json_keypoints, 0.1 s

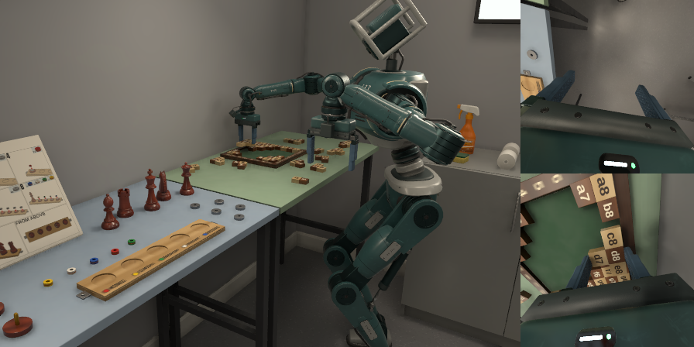R 551 -384 863, -1 -1 -100, 86 -52 -1, 58. L 266 439 1013, 0 1 -100, -86 50 0, 110. Base. Camera 406 1660 1373, 4 -95 -31, -100 -5 2
{"right": {"points": [552.9, -383.5, 982.8, 518.0, -363.9, 863.1, 585.0, -404.6, 862.5]}, "left": {"points": [266.1, 437.8, 1132.6, 209.8, 471.4, 1012.9, 322.2, 406.0, 1012.4]}, "base": [0.0, 0.0, 0.000]}

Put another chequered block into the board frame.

{"right": {"points": [556.8, -380.3, 979.8, 527.5, -364.9, 859.6, 585.9, -398.2, 860.0]}, "left": {"points": [265.7, 437.7, 1132.8, 209.4, 471.3, 1013.0, 321.8, 405.9, 1012.5]}, "base": [0.1, 0.2, 0.000]}
